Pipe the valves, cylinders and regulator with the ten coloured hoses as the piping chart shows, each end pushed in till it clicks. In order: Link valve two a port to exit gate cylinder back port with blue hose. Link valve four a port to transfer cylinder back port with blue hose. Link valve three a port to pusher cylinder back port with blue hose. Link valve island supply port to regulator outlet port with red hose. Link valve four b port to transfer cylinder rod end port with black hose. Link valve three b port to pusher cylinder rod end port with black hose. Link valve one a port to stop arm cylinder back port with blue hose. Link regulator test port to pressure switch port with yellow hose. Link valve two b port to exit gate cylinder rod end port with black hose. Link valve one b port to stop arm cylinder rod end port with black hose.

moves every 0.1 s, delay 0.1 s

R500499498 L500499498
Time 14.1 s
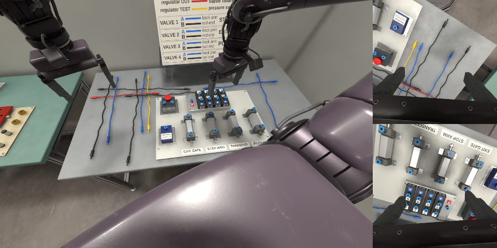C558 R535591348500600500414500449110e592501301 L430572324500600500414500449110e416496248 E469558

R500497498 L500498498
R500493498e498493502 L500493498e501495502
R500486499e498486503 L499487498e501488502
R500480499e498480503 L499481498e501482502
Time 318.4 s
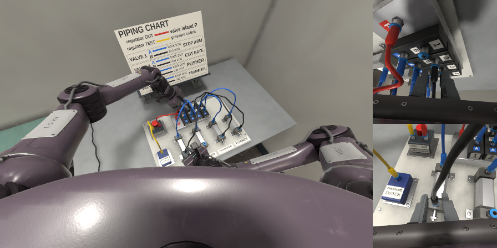C562 R499664299455571554577500564024e602589281 L501662364565576494509500600024e428577305 E500562

R513475478500497500500e521490484 L471466501
R512473476500495500500e525489479 L466461501
R509475475500492500500 L464460501500501500500
R505479477500488500500 L460466500501502503503
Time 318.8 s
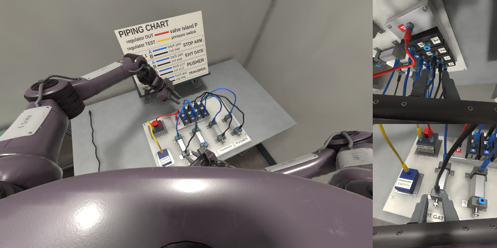C562 R504653290452572550573500569024e610585275 L488647366565576495508500600024e416570304 E500562

R501483480500486501500e521478483 L455476500504504506500e479475496
R499487482500485501500e519480483 L451486499507506509500
R497490482500484500500 L451495497508508512500
R495491483500484500503 L452501496509508513500
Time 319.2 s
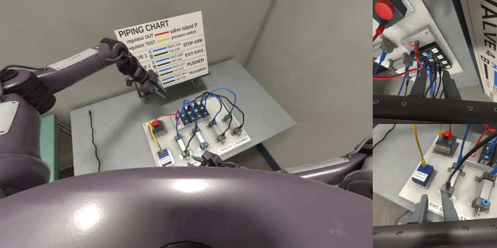C562 R505646282442571539556501583024e619577269 L468637366556583497516493599027e404560300 E500562

R493493484500484500500 L453503498510508513500
R490494484500484500500 L452503497509508514500
R488494484500484501500 L452502497509508514500
R485495483500484501500 L453502497510508513503
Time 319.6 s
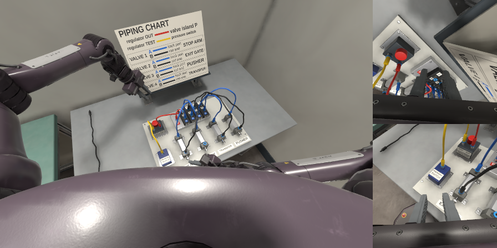C562 R501643275434571524535500594027e621571269 L447639365538593503530485594027e397555296 E500562

R482496482500485500500 L454502497510508513500
R478496482500485500503 L453502498509508514500e487491489
R474497482500484500500e475505534 L453501499509508514500e487490487
R470497484500485500500e467506538 L453502498510508514500
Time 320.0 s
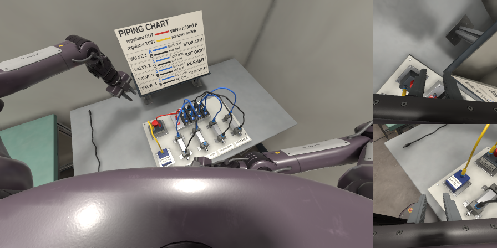C562 R493641268430571508512500599030e617572277 L427639365519597513545479587030e389550289 E500562

R465496485499486501500e460507539 L453503498510508513500
R462495490499487501505 L453505497509508513500
R459491498500490500500 L454506498510508513503
R460488507500494500500 L454510499510508514500
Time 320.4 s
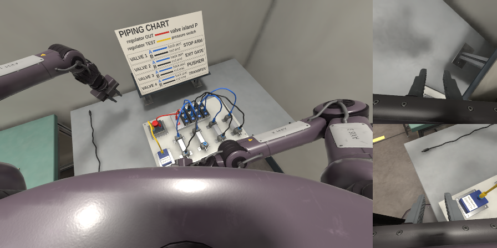C562 R477640264429570493492501600035e600576294 L406642364502597526560478577030e383549281 E500562

R463485515500498501500 L455512498510507514500
R468484523500502501503 L455514498510507513500
R471483527500504500500 L456517498510508513500
R472482529501506500500 L455520499510508514504e495506489
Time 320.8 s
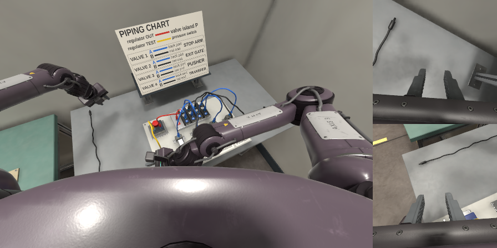C562 R461633271429570492490501600038e583575304 L386649363487591540572481566033e378551271 E500562

R472482530501506500500 L455522498510508514500e497507492
R472482531500506501504 L455522499510508513500e498508494
R473482531500506501500 L455523498510508513500
R474482530500506500500 L456523499510508514504
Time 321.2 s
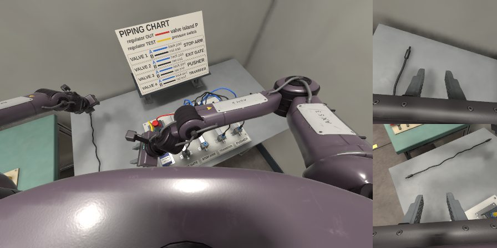C562 R448626285428570499499501600042e572571309 L366658363476580555583488554037e376553266 E500562

R476483528501506500500 L458522499510508513500
R480486523501505500500 L464519499509507511500e507523506
R485489518500504500500 L474513498507505508500
R491492511500503501500 L486507498505503505500
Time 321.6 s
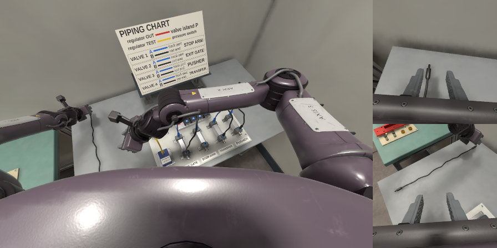C562 R438619297429570505507501600042e562567311 L348668363469567567590498544041e377561267 E500562

R498496504 L496502500
L501499499501501501500
hold
hold
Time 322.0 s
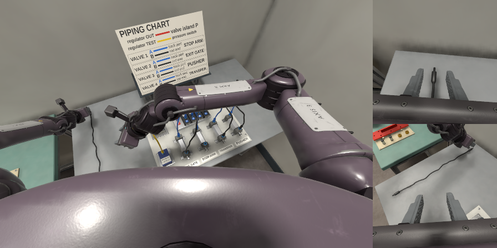C562 R437618299429570506509501600042e560566311 L345670363468564570591500542041e378564268 E500562

hold
L501499500
L502499500
hold
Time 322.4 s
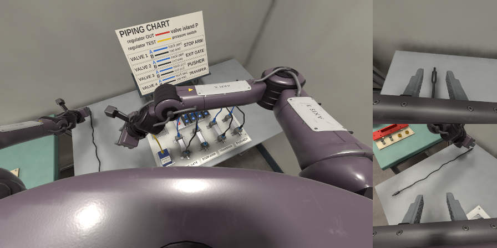C562 R437618299429570506509501600042e560566311 L345670363468564570591499542041e378564268 E500562

R502500499 L502498499
hold
hold
R501499499 L499509504500500500488
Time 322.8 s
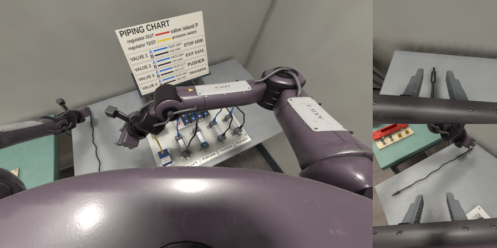C562 R437618299429570506509501600042e560566311 L346670363468564570591499542041e378564268 E500562

L496519509500500500479
L497524510
L498522507
L500517503500500501500
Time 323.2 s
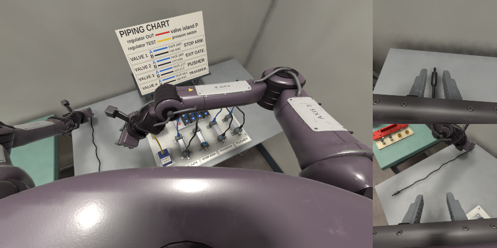C562 R437618299429570506509501600042e560566311 L344678367468564570591499542022e384572273 E500562

L501512499
L501508498
L501504498500500500500
L502501499
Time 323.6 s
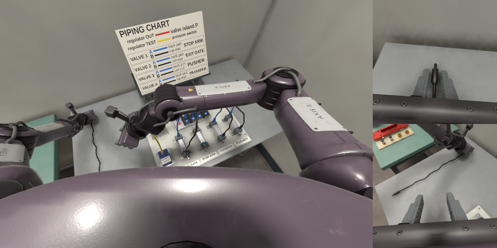C562 R437618299429570506509501600042e560566311 L343684368468564570591500542020e389580277 E500562

hold
hold
L502500499499500500480
hold
hold
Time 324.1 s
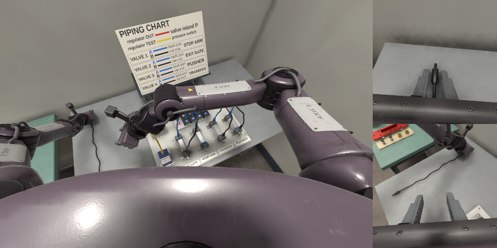C562 R436618299429570506509501600042e560566312 L343684368468564570591500542020e389580277 E500562

hold
L502500499500500500500
hold
hold
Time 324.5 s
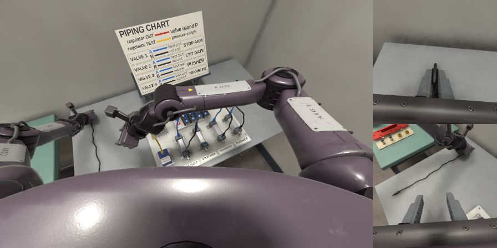C562 R436618299428570506509501600042e560566311 L343684368468564570591500542011e389580277 E500562

hold
L501491495499498496500
L503479492498495492500
L507465489497493488500
L513458486497492485500
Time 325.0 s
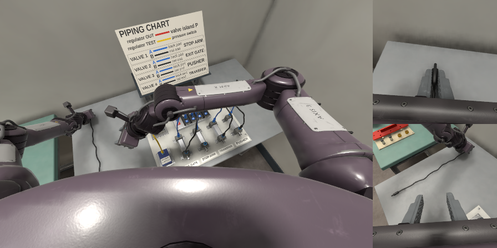C562 R436618299429570506509501600042e560566311 L344682366469566568590497544011e385574274 E500562

L518455485497491483500
L522456486497491483500
L524457487496491483500
L524457487496491483500
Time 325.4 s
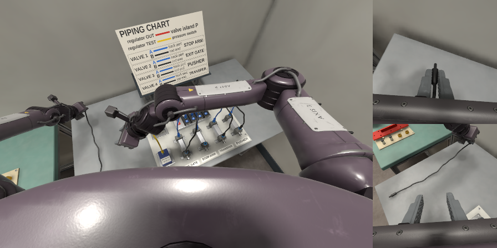C562 R437618299428570506509501600042e560566311 L351663361477576561579477557011e375558262 E500562

L524456487496491483500
L524456486496491483500
L525456486496491483500
L525456486496490483500
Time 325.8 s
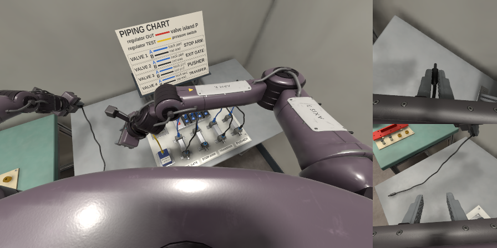C562 R437618299429570506509501600042e560566311 L361644355490583555563463569011e371551249 E500562

L525456487496490483500
L525456487496491483500
L525456487496491483500
L525455487496491483500
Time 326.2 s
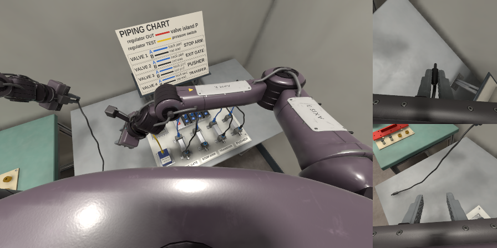C562 R437618299428570506509501600042e560566311 L371626350504587550541453578011e370548242 E500562

L525455486496491483500
L525455486496491483500
L525455487496490483500
L525455487496490483500
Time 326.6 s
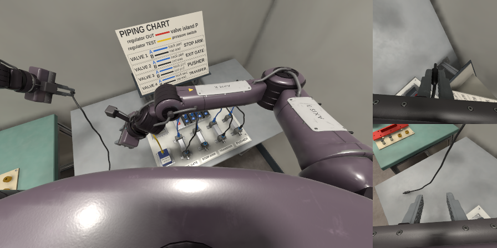C562 R437618299429570506509501600042e560566311 L381607344519586547518450585011e370548237 E500562

L525455487496491483500
L525454487497491483500e500502502
L525454487497491483500
L525454488497491483500
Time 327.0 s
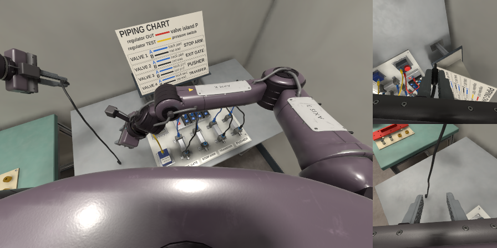C562 R437618299429570506509501600042e560566311 L391588339533582546493453588011e370548235 E500562

L525455487496491483500
L524456488496492484500
L519465490497494487500
L514476493498496491500
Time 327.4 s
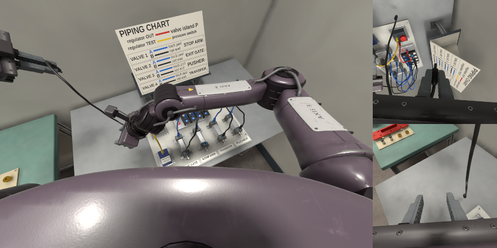C562 R437618299429570506509501600042e560566312 L402568335546575548470462588011e370548234 E500562

L508487496499498495500
hold
hold
hold
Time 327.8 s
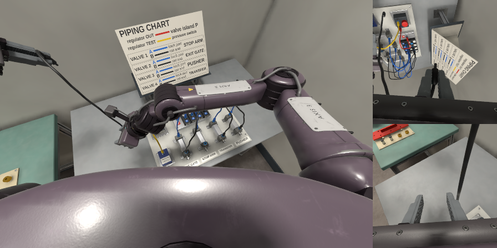C562 R437618299429570506509501600042e560566312 L405562333550572549463467587011e370548234 E500562

hold
hold
L502499498
hold
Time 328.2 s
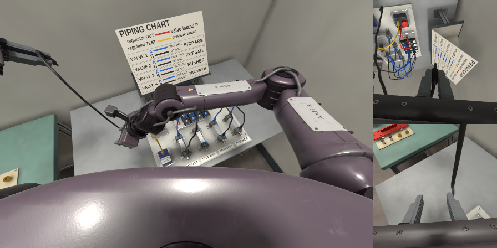C562 R437618299429570506509501600042e560566312 L405562333550572549463467587011e370548234 E500562

L502499498
hold
L502499499500499500500
hold
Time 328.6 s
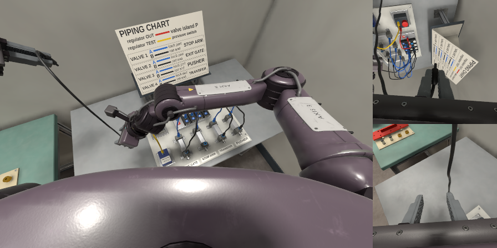C562 R437618299429570506509501600042e560566312 L405562333550572548464467587011e370548234 E500562

hold
L501498498
hold
hold
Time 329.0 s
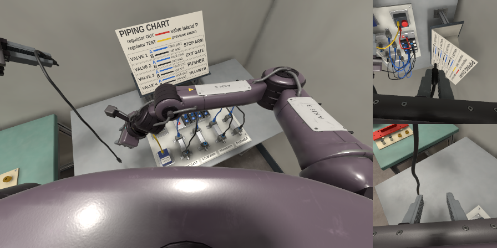C562 R437618299429570506509501600042e560566312 L405562333550572549463467587011e370548234 E500562

hold
hold
hold
hold
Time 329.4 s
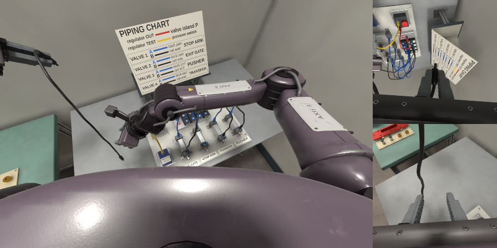C562 R437618299429570506509501600042e560566312 L405562333550572549463467587011e370548234 E500562

hold
hold
hold
hold
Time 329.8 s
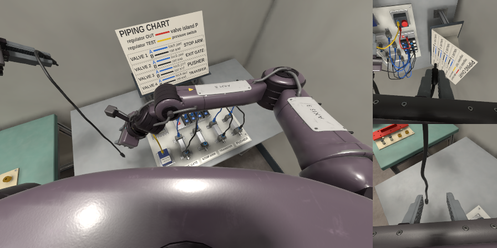C562 R437618299429570506509501600042e560566312 L405562333550572549463467587011e370548234 E500562

hold
hold
hold
hold
